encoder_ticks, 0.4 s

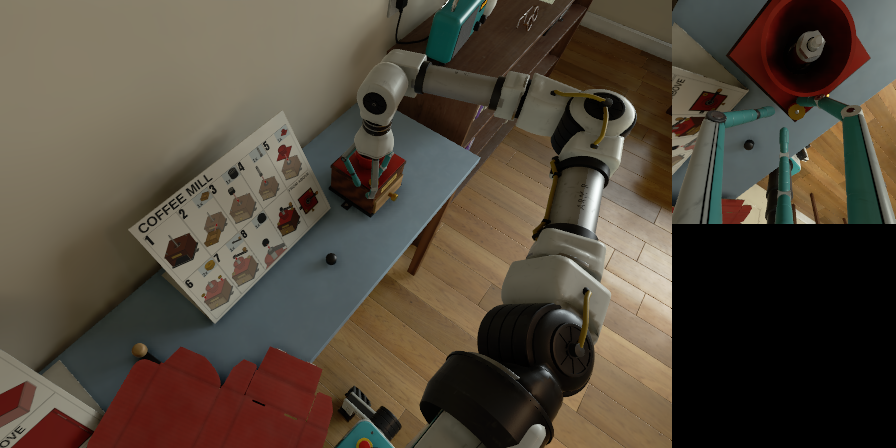R joints 120 73 -121 96 -84 83 -2, 494 -416 123, 0 0 -100, -92 -38 0, 42, tips 0 -23 199, 35 8 201, -20 12 200. Torso joints 323. Base. Camera 129 77 919, 36 -38 -85, -70 -72 3
3408,2878,668,3137,1095,2993,2023,42,0,-23,199,35,8,201,-20,12,200,323,0,0,2048

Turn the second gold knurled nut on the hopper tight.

3426,2917,648,3081,1095,3005,1809,32,0,-23,199,18,12,199,-20,11,199,322,0,1,2049
